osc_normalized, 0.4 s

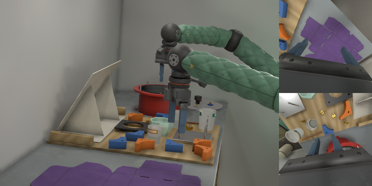R 704 -412 213, 1 1 -100, 88 -48 0, 39. L 825 197 182, 0 0 -100, 0 100 0, 110. Base. Camera 1236 1571 576, -20 -96 -21, -98 19 7

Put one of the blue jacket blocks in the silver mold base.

[-0.041, 0.002, -0.417, -0.014, 0.010, 0.030, 0.30, 0.000, 0.000, 0.000, 0.000, 0.000, 0.000, -1.00, 0.000, 0.000, 0.000]
